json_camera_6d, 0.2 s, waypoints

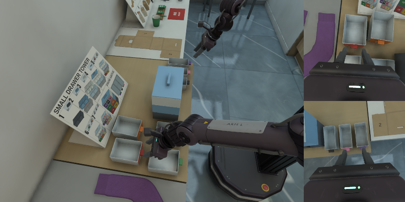R 251 -276 1023, -45 46 76, 19 -79 59, 48. L -18 200 753, -53 43 73, 18 -79 59, 47. Base. Camera 812, -4 -61 -79
{"right": {"position": [0.251, -0.276, 1.023], "rotation": [-0.873, -0.408, -0.268, 0.187, -0.786, 0.589], "gripper": 0.048}, "left": {"position": [-0.018, 0.200, 0.753], "rotation": [-0.832, -0.441, -0.337, 0.178, -0.787, 0.591], "gripper": 0.047}, "base": [0.000, 0.000, 0.000]}

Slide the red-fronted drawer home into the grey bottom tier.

{"right": {"position": [0.249, -0.279, 1.037], "rotation": [-0.872, -0.400, -0.283, 0.170, -0.788, 0.591], "gripper": 0.048}, "left": {"position": [-0.026, 0.205, 0.762], "rotation": [-0.830, -0.443, -0.340, 0.178, -0.787, 0.591], "gripper": 0.047}, "base": [0.000, 0.000, 0.000]}
